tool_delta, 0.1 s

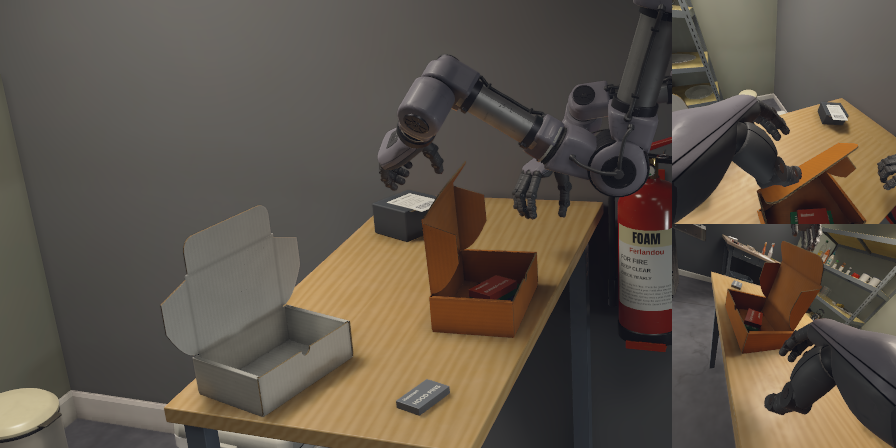R 359 707 1919, -9 96 -27, -90 -19 -39, 61, tips 15 9 125, 24 85 126, 5 85 125, -14 85 122, -36 85 109. L 98 519 1701, 39 77 50, 83 -6 -56, 50, tips 15 -14 125, 23 -79 126, 5 -79 125, -14 -79 122, -35 -80 109. Base. Camera 1665, -4 34 94, 99 11 0

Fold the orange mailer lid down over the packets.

R482532515500505482500t500500500i500500500m500500500r500500500l500500500 L499488523490500493501t500500500i500500500m500500500r500500500l500500500
